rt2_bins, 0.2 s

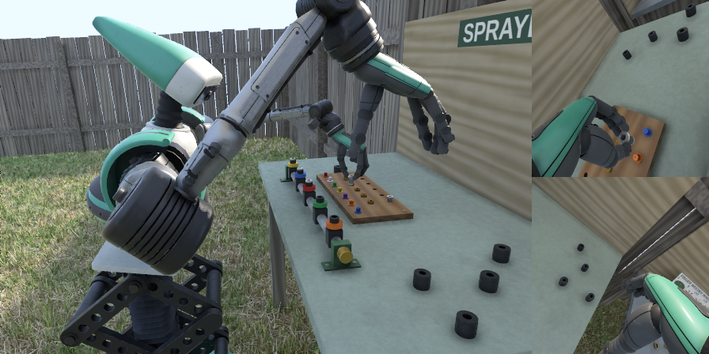R 452 -397 356, 1 0 -100, 100 0 1, 96, tips 15 -12 123, 21 106 124, 4 106 125, -13 107 122, -28 104 102. L 582 141 136, 1 0 -100, -80 60 -1, 14, tips 14 -32 124, 24 -61 126, 7 -61 126, -10 -41 59, -21 -40 54. Base. Camera 217 -890 485, 9 95 -31, 99 -11 -5

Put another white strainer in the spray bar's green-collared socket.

0 128 128 128 128 128 128 0 128 128 128 128 128 128 128 128 128 128 128 128 128 128 128 99 108 133 128 128 128 254 128 128 128 128 128 128 128 128 128 128 128 128 128 128 128 128 128 128
